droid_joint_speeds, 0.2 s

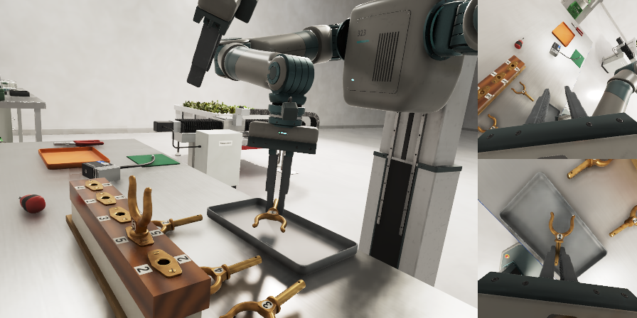R joints 78 -6 -97 83 -103 82 -141, 521 185 40, 3 3 -100, 79 -61 1, 11. L joints 91 44 -83 85 122 -70 7, 682 153 293, 1 -67 -74, -51 -64 57, 39. Torso joints 774. Camera 873 724 274, -43 -88 -22, -90 42 8

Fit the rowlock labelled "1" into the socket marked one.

[0.09, 0.49, 0.10, 0.62, -0.38, -0.35, 0.17, 1.00, 0.00, 0.00, 0.00, 0.00, 0.00, 0.00, 0.00, 0.70, 0.000]
